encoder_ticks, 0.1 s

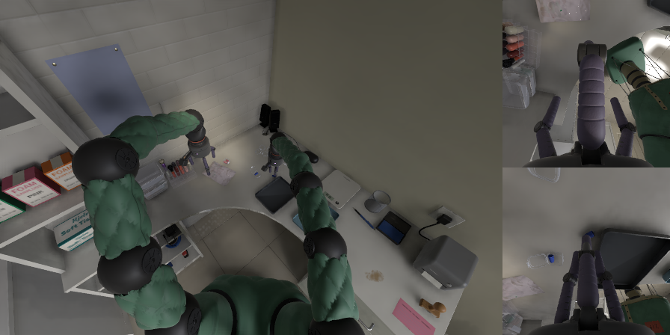R joints -7 81 3 33 -22 67 21, 729 -58 53, 0 0 -100, -8 -100 0, 26. L joints 3 26 8 86 -23 61 9, 570 263 265, 0 0 -100, 0 -100 0, 102. Torso joints 211. Camera 52 9 925, 62 6 -78, 9 -100 0
1963,2964,2084,2423,1801,2813,2292,26,2082,2346,2138,3029,1785,2737,2146,102,211

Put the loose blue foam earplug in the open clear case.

1968,2993,2075,2403,1800,2814,2270,26,2082,2346,2138,3029,1785,2737,2146,102,211
